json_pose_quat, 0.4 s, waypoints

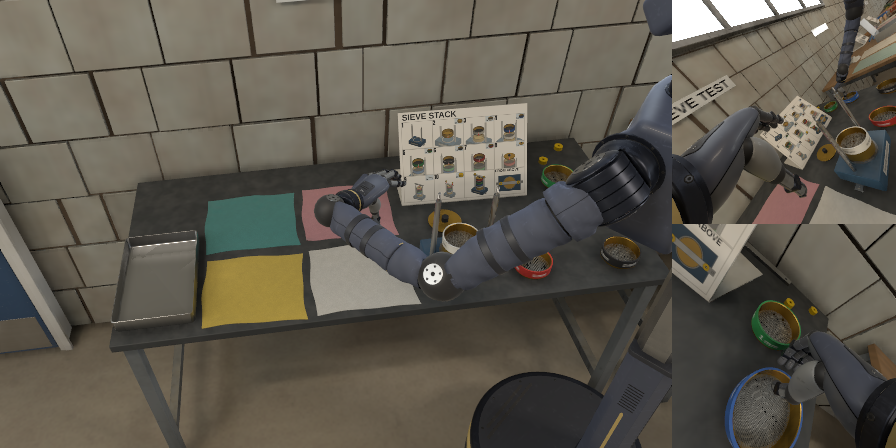R 318 -521 37, 0 1 -100, 82 -58 0, 26, tips 15 26 124, 21 67 125, 4 68 125, -12 68 122, -28 70 109. L 552 205 331, 2 -57 -82, -3 82 -57, 96, tips 15 12 123, 21 -106 124, 4 -106 125, -13 -107 122, -28 -104 102. Base. Camera -143 1088 1324, 51 -51 -69, -73 -69 -3
{"right": {"position": [0.318, -0.521, 0.037], "rotation": [0.003, -0.888, -0.461, -0.002], "gripper": 0.026, "thumb": [0.015, 0.026, 0.124], "index": [0.021, 0.067, 0.125], "middle": [0.004, 0.068, 0.125], "ring": [-0.012, 0.068, 0.122], "little": [-0.028, 0.070, 0.109]}, "left": {"position": [0.552, 0.205, 0.331], "rotation": [0.005, -0.016, 0.953, -0.301], "gripper": 0.096, "thumb": [0.015, 0.012, 0.123], "index": [0.021, -0.106, 0.124], "middle": [0.004, -0.106, 0.125], "ring": [-0.013, -0.107, 0.122], "little": [-0.028, -0.104, 0.102]}, "base": [0.000, 0.000, 0.000]}

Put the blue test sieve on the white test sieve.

{"right": {"position": [0.318, -0.521, 0.030], "rotation": [0.002, -0.888, -0.460, -0.002], "middle": [0.004, 0.067, 0.125]}, "left": {"rotation": [0.006, -0.019, 0.954, -0.300]}, "base": [0.000, 0.000, 0.001]}
